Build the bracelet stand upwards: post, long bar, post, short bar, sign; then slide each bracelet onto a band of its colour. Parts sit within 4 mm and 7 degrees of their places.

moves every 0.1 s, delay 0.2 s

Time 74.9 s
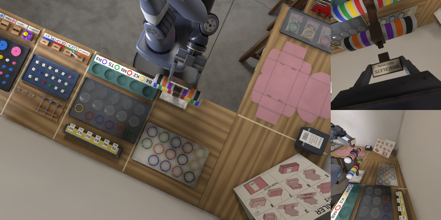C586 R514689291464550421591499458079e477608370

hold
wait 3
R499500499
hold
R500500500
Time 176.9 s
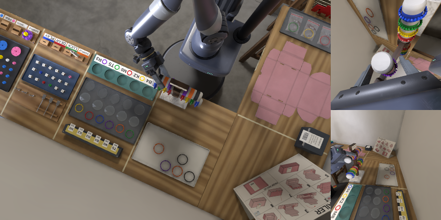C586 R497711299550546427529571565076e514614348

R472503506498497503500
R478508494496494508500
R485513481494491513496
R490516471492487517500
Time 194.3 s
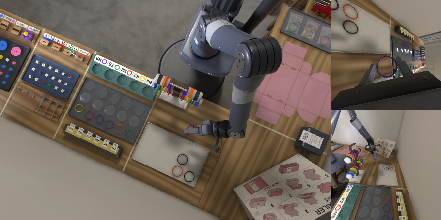C586 R530731246423564492437423495061e565624301

R521474541521486511500
R521474540520486511500
R517477536518488509500
R512481531516490508500
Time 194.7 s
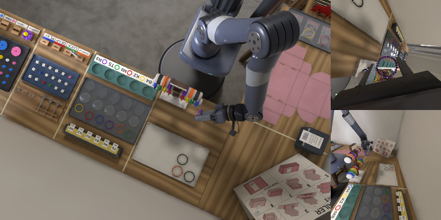C586 R540719264416553493454422458061e571618313

R504487524512493506500
R498492517507496503500
R496496508503498501500
hold
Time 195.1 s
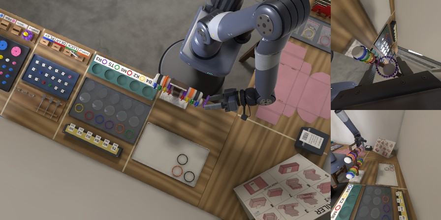C586 R545712276412546491469428437061e571614321

hold
hold
hold
hold
hold
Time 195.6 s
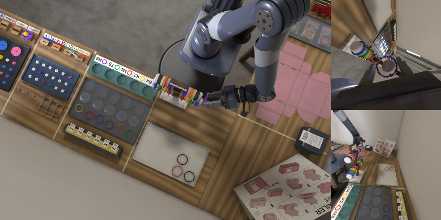C586 R544712277412546490470429436061e571614322

R499500500
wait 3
R494500502
R489500503500501500500
R487499504
R487499506
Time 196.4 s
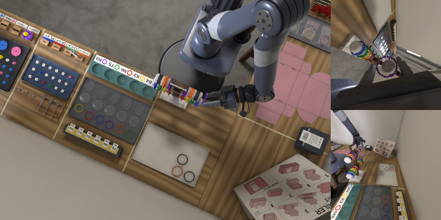C586 R542712277412546491470429436061e570614322

R486500507
R485500507
R482500508
R479499510
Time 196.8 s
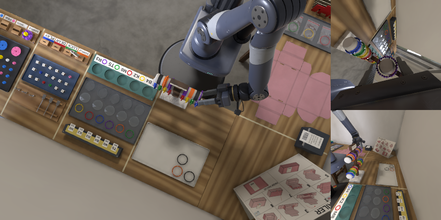C586 R536712280412546491470429436061e567613323

R478499511
R479500510
R480500509
R483500508
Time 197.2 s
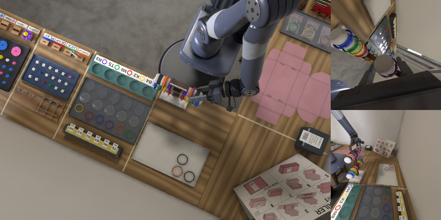C586 R527712284412546491470429436061e563611326

R490499505
hold
hold
hold
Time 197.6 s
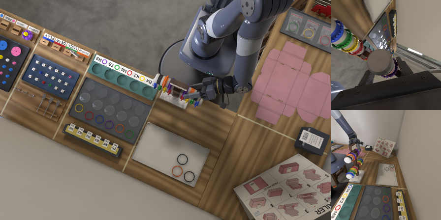C586 R523712286412546491470429436061e561610328

R500500501500500500515
hold
hold
R499500500
R504500498
